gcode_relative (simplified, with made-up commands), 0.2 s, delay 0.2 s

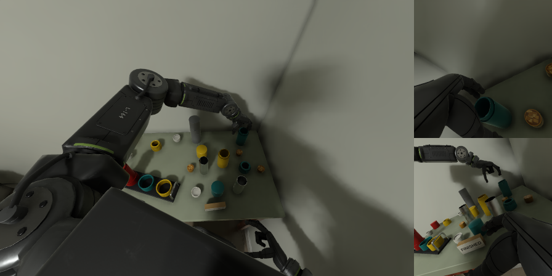R 198 -87 102, -17 92 -35, 98 18 0, 76, tips 13 -5 104, 20 84 105, 5 84 105, -8 34 56, -18 33 50. L 613 52 155, -1 0 -100, -69 73 1, 72, tips 13 2 104, 20 -82 105, 5 -82 105, -8 -34 56, -18 -33 50. Base. Head 23 52. Camera 122 29 678, 57 24 -78, 39 -92 0

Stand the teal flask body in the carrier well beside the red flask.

T1 G91 G1 X0.0 Y-0.3 Z0.0
T2 G91 G1 X8.3 Y-2.2 Z-12.0 A0.0 B0.0 C2.0 S71.9
